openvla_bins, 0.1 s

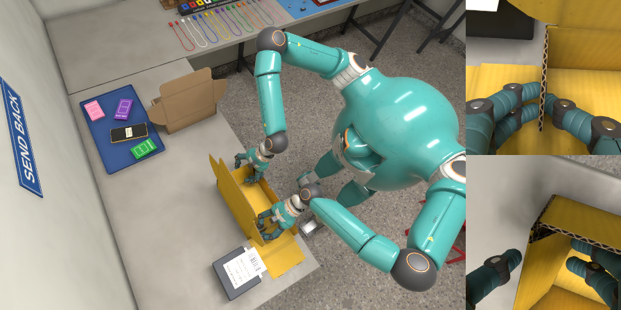R 39 65 999, -41 44 80, 69 72 -5, 45, tips 0 -30 145, 12 34 147, -12 30 146. L 96 267 922, -61 62 50, -49 -78 39, 0, tips 0 5 143, 12 -9 146, -12 -9 145. Base. Camera 956, 5 -48 -88

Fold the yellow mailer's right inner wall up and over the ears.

127 128 127 119 126 132 84 128 128 128 128 128 128 128 128 128 128 128 128 128 128 128 1 128 128 128 128 128 128 128 128 128 128 128 128
